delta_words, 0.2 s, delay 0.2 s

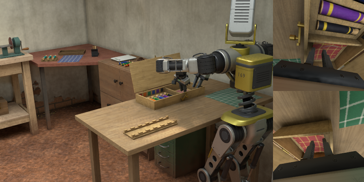R 390 775 2334, -39 92 -4, 58 21 -79, 27. L 294 775 2263, 16 92 36, -58 -21 79, 24. Base. Camera 833, -1 32 95, 100 4 0

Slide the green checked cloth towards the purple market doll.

R right 24 up 47 near 23 tipright 3 open 62 L left 19 up 51 near 58 tipnear 3 ccw 1 tipleft 2 open 13 B500500500
